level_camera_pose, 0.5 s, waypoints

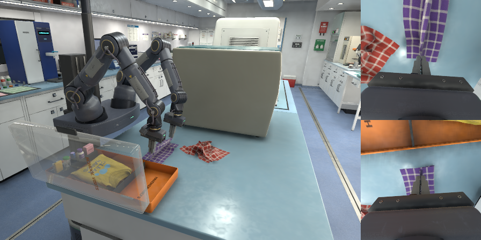R -131 517 980, -13 99 11, -91 -16 37, 2. L -42 517 1163, -18 98 0, -91 -16 38, 2. Base. Camera 579, 1 34 94, 100 -2 0
R467629495487599511409484537002 L490629541482598500409484538002 B500500500

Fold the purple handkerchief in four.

R469633494487599511409484537000 L492633540483598499409484538000
